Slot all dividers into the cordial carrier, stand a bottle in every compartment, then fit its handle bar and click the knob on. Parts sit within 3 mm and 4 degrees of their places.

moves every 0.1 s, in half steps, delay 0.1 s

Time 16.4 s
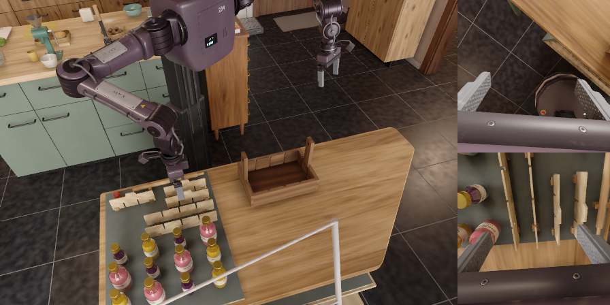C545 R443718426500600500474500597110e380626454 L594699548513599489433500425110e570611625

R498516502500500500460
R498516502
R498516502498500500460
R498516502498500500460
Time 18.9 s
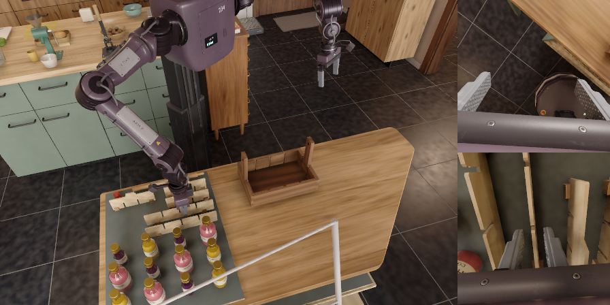C545 R443755426500600500474500597025e394631444 L594699548513599489433500425110e570611625

hold
hold
R500498502500500500475
hold
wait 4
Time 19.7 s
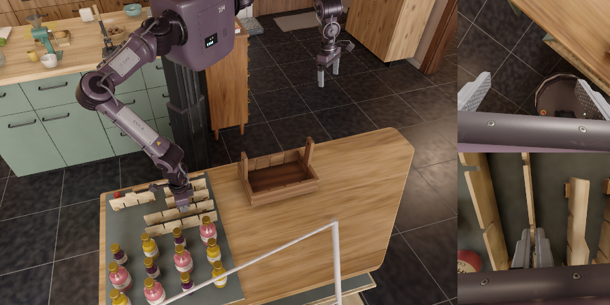C545 R443755426500600500474500597003e394631444 L594699548513599489433500425110e570611625

hold
hold
R498486502
R498460502
R502432506
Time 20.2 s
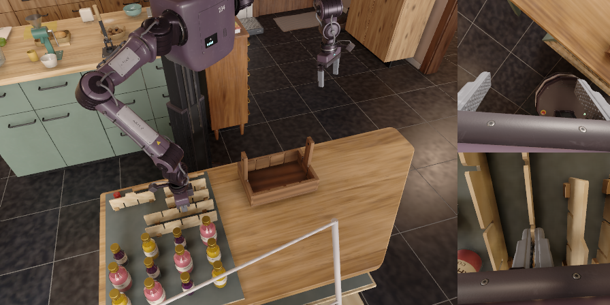C545 R443754426500600500474500597003e393631445 L594699548513599489433500425110e570611625

R506412514
R517412533
R534426557
R547446574
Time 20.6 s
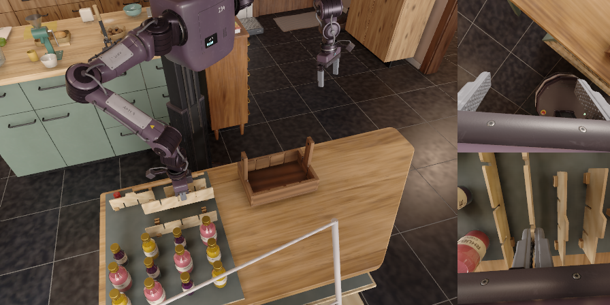C545 R445737429501600500474500597003e385627449 L594699548513599489433500425110e570611625

R553468584
R555484588
R555494592e561504462
R555498592
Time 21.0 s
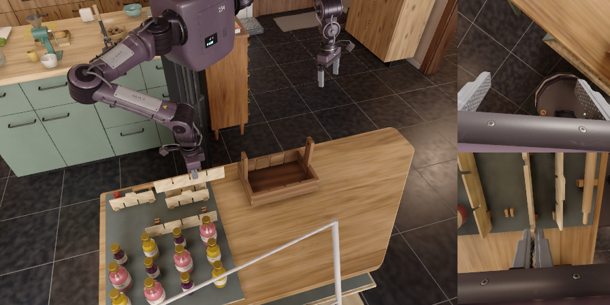C545 R456729447500600500474500597003e389627447 L594699548513599489433500425110e570611625

R555498588
R555500592
R555498590
R559498588e621516476
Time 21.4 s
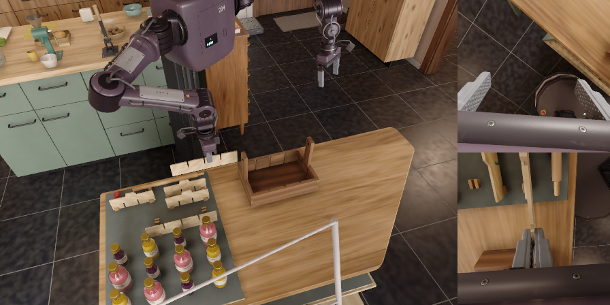C545 R469729466500600500474500597003e407629438 L594699548513599489433500425110e570611625

R563498584e634514487
R571498576
R578500567
R588500551e627494522
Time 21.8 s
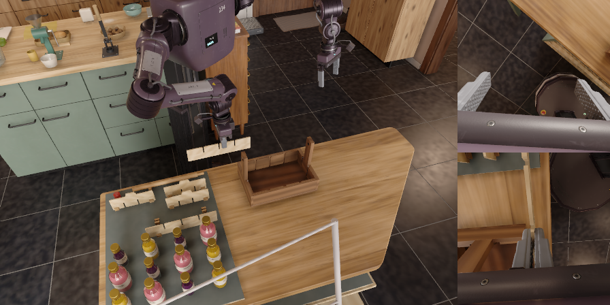C545 R483728484500600500474500597003e435633435 L594699548513599489433500425110e570611625

R595498533e611484526
R598498509e583490527
R598498487e559498524
R595498465e545496520
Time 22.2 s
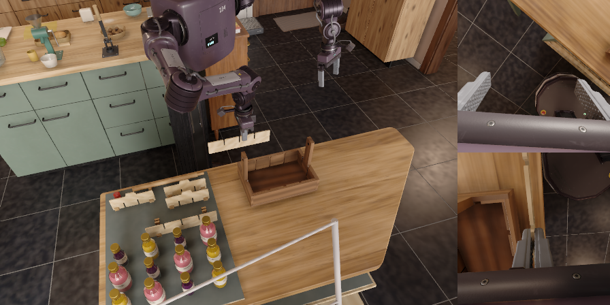C545 R507729492500600500474500597003e462632442 L594699548513599489433500425110e570611626

R588500453e541494521
R584506447e541498523
R584514445e543506527
R569524456e539512527
